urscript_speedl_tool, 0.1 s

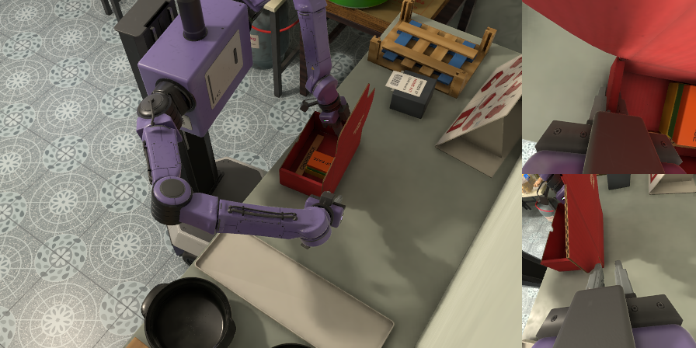R 121 1256 751, 31 62 72, 92 0 -40, 23. L 185 1362 1055, 36 91 -19, -47 0 -88, 14. Base. Camera 1387, -5 83 56, 100 6 0

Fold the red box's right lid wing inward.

speedl(in_tool([0.000, 0.000, 0.000, 0.00, 0.00, 0.00]), a=5) # right
rq_move(200) # right
speedl(in_tool([0.000, 0.000, 0.000, 0.00, 0.00, 0.00]), a=5) # left
rq_move(226) # left
set_base([0.000, 0.000, 0.00])
